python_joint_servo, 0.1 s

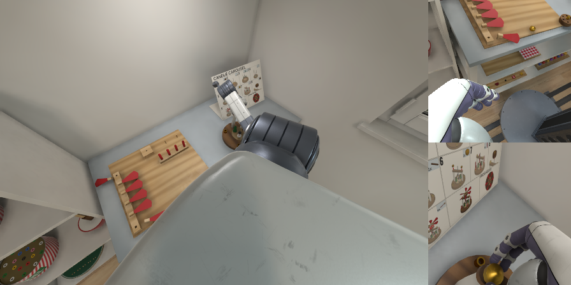R joints -3 33 35 93 -6 -98 71, 323 -679 931, 0 0 -100, -30 -95 0, 21, tips 16 28 124, 24 65 126, 6 64 125, -10 43 56, -22 42 51. L joints -57 39 48 133 95 -92 -11, 151 333 1006, -57 -36 -74, -79 49 37, 96, tips 15 12 123, 21 -106 124, 4 -106 125, -13 -107 122, -28 -104 102. Torso joints 821. Base. Head -58 55. Camera 88 -61 1521, 30 -49 -82, -85 -53 0
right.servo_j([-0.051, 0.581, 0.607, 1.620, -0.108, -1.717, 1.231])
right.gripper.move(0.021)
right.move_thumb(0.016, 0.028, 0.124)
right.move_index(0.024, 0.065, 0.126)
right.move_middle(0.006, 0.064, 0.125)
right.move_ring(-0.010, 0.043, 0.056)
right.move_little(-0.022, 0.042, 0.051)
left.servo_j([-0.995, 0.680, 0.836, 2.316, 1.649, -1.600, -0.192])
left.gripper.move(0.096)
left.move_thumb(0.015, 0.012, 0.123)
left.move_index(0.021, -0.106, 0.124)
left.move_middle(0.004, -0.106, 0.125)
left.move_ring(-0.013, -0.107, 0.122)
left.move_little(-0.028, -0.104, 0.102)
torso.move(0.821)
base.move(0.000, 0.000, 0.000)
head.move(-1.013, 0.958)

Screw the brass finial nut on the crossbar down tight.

right.servo_j([0.158, 0.566, 0.570, 1.437, -0.298, -1.926, 1.514])
right.gripper.move(0.007)
right.move_thumb(0.017, 0.036, 0.123)
right.move_index(0.023, 0.061, 0.124)
right.move_middle(0.006, 0.059, 0.123)
right.move_ring(-0.010, 0.044, 0.055)
right.move_little(-0.021, 0.042, 0.051)
head.move(-1.011, 0.958)
